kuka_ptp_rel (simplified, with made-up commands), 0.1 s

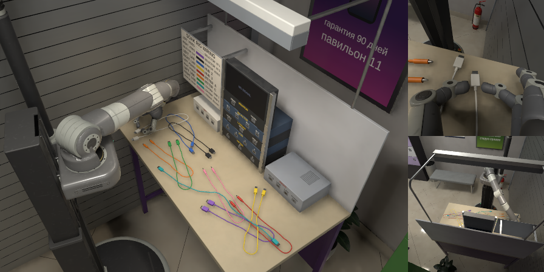R joints -35 99 46 37 -56 108 -93, 325 498 13, -71 -15 -69, -34 93 15, 22, tips 0 -25 159, 30 95 176, 0 20 160, -30 112 167. Torso joints 953. Camera 146 -994 1338, 25 68 -69, 94 -35 0

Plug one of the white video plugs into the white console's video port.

PTP_REL {A1 0.08, A2 0.15, A3 0.03, A4 -0.02, A5 0.18, A6 -0.27, A7 0.41}
GRIP(21.8)
